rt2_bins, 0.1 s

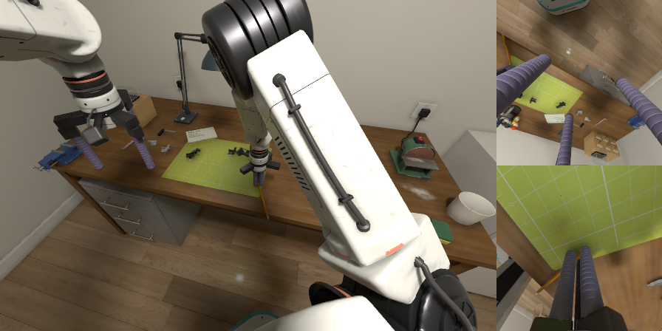R 545 -337 16, -3 0 -100, 93 -35 -3, 11. L 560 21 320, 0 0 -100, 0 100 0, 116. Camera 125 -42 633, 60 -36 -71, -51 -86 0

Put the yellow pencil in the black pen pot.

0 125 129 128 128 128 128 231 128 128 128 128 128 128 0
